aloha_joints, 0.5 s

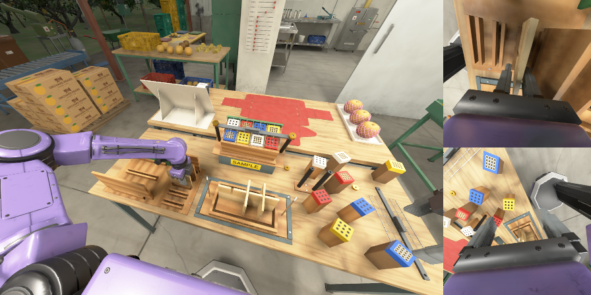R joints 131 99 83 131 4 -164 43, 307 -379 322, 0 1 -100, -94 35 0, 94. L joints 116 57 44 115 -66 -74 -20, 445 263 72, 0 0 -100, 100 -4 0, 25. Torso joints 768. Base. Head 13 47. Camera 128 18 676, 67 15 -73, 22 -98 0
[2.020, 0.995, 0.769, 2.006, -1.157, -1.296, -0.346, 0.27, 2.280, 1.723, 1.446, 2.293, 0.066, -2.863, 0.746, 1.00, 0.768, 0.000, 0.000, 0.000, 0.223, 0.816]

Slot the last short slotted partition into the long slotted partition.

[2.019, 0.999, 0.770, 2.006, -1.157, -1.293, -0.356, 0.00, 2.280, 1.723, 1.446, 2.293, 0.066, -2.863, 0.746, 1.00, 0.768, 0.000, 0.000, 0.000, 0.223, 0.816]
